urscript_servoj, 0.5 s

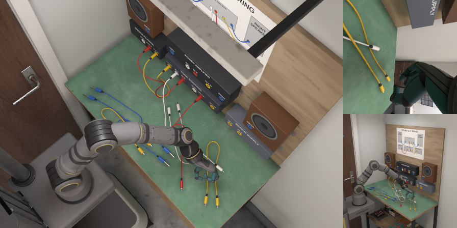R joints 19 32 -8 100 113 -47 -114, 422 -331 80, -46 -37 -81, 58 -82 4, 9, tips 14 24 90, 15 55 92, 5 36 62. Torso joints 539. Base. Camera 86 -510 1593, 26 28 -92, 73 -68 0
servoj([0.3261, 0.5536, -0.1443, 1.7476, 1.9773, -0.8163, -1.9878])
rq_move(226)
set_thumb([0.014, 0.024, 0.090])
set_index([0.015, 0.055, 0.092])
set_middle([0.005, 0.036, 0.062])
set_torso([0.539])
set_base([0.000, 0.000, 0.0000])

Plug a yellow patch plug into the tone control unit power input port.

servoj([0.3649, 0.6964, -0.1872, 1.7044, 1.8817, -0.7717, -1.9880])
rq_move(225)
set_thumb([0.014, 0.023, 0.091])
set_index([0.014, 0.055, 0.092])
